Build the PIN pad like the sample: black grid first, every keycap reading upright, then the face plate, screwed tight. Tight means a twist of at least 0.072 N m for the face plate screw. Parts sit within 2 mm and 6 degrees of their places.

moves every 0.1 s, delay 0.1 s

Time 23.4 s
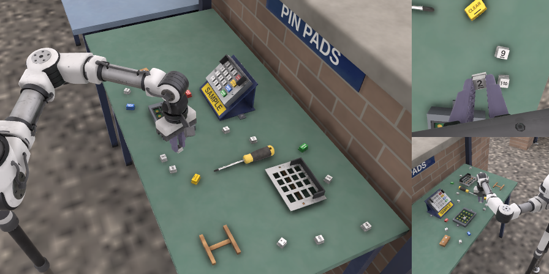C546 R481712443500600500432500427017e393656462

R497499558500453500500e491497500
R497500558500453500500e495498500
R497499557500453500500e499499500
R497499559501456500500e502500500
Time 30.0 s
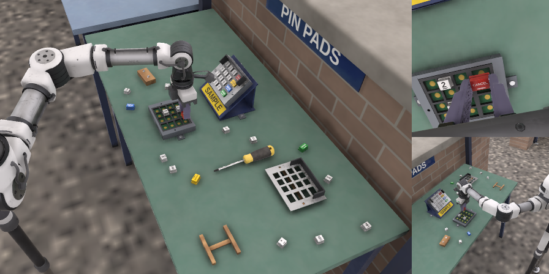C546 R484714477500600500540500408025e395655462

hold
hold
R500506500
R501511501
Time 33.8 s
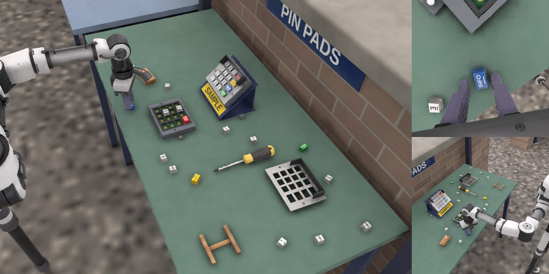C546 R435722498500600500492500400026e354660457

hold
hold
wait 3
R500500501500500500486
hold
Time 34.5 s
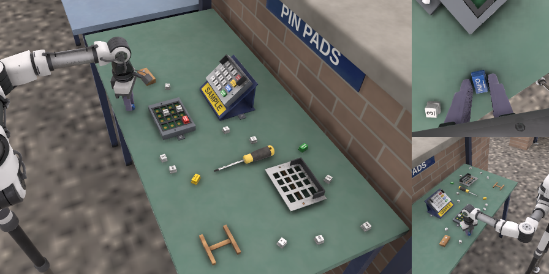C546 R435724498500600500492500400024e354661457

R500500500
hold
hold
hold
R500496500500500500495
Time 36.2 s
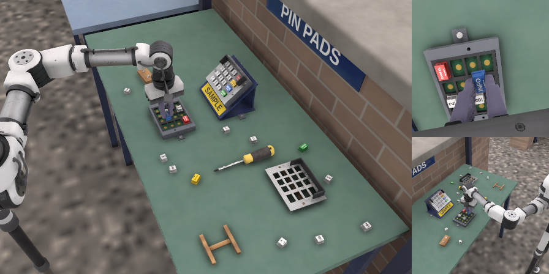C546 R471713474499600500409499458015e381657462

R506504497
hold
R500500500500500500500
hold
R500501500
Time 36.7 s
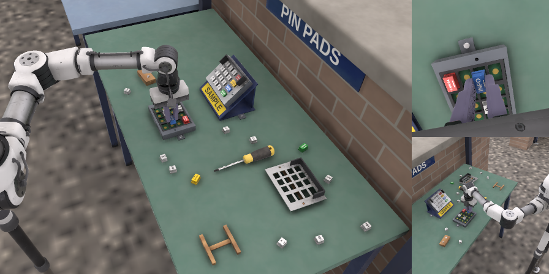C546 R474714472500600500408500460015e384658463

R500506501
R500512501
R500514501
R500512501
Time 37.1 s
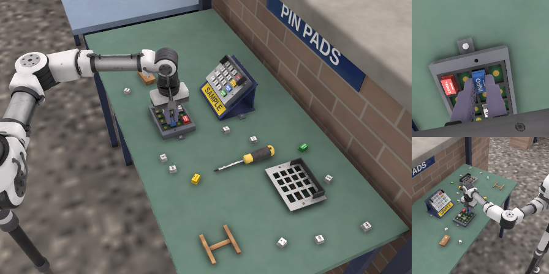C546 R474717473500600500408500460015e384659463

R500507500
hold
hold
R500500500500500500510
R500500500500500500509
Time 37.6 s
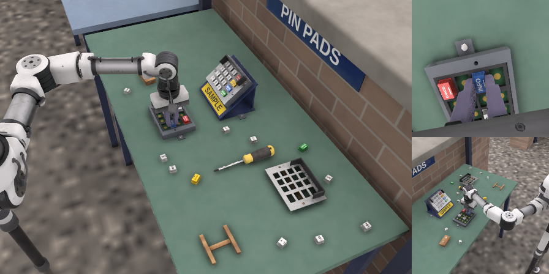C546 R474720473500600500408500460015e384661463

hold
hold
R500497500
R499491500
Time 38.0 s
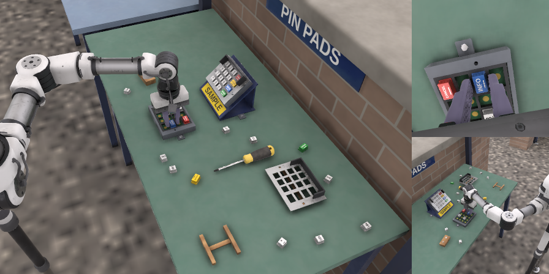C546 R474720473500600500408500460024e384661463

R494487506500499500500e494491499
R483488517500496500500e485490498
R471492531500489500500
R461497541500481500500
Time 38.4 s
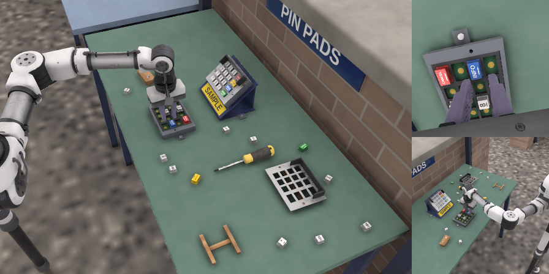C546 R470715477500600500410500457024e381658462

R455498546500475500500e468500496
R453500548500473500500e470498495
R452500549500472500500e474498495
R453500549500473500500e478500495
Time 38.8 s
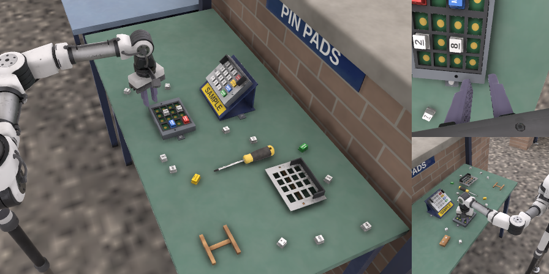C546 R452715495500600500429500429024e369658461

R454501548500474500500e483501496
R455503546500476500500e486502496
R463507538501482500500
R475511526501490500500
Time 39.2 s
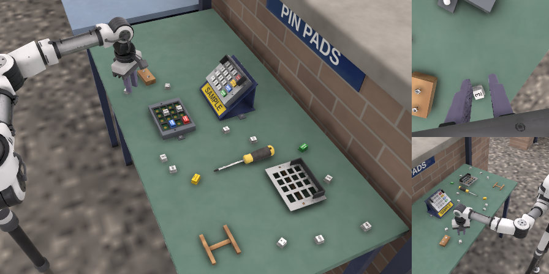C546 R434716514500600499458500409024e362659459

R488512513
R496507505500499501500
R499502501
hold
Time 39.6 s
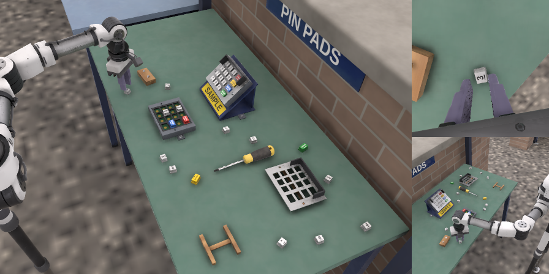C546 R429719519500600500464500407024e361661459

hold
R501504499
R501508498500499500500
R500512499
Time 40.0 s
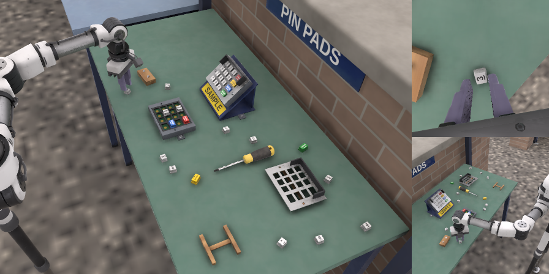C546 R429720519500600500463500407024e361661459

R500512500
R500508500
hold
R500500500
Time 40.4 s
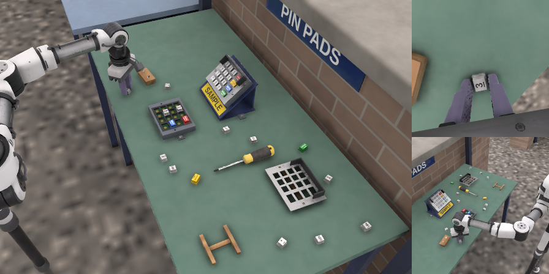C546 R429724518500600500464500407024e361664459

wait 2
R500500500500499499486
hold
R500500500500500500500
hold
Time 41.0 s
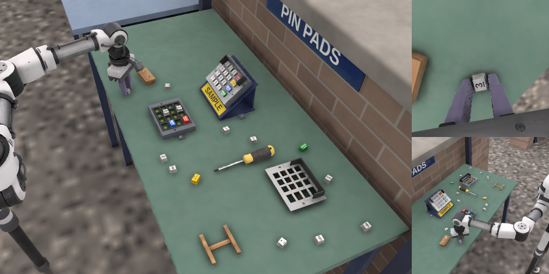C546 R429724518500600500465500406024e360664459

hold
hold
R500496500
R500489500500500500495
R507480496500503500504e503488500
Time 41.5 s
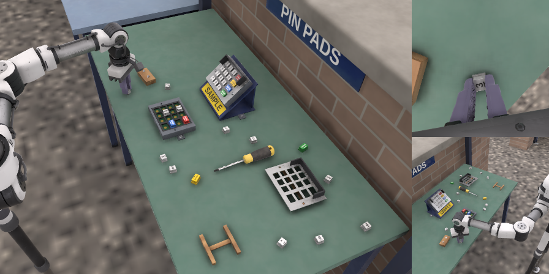C546 R429724518500600500465500406015e361664459

R517474489500508500500e508482501
R532474479500515500500
R545482471500521500500
R553491466500525500500
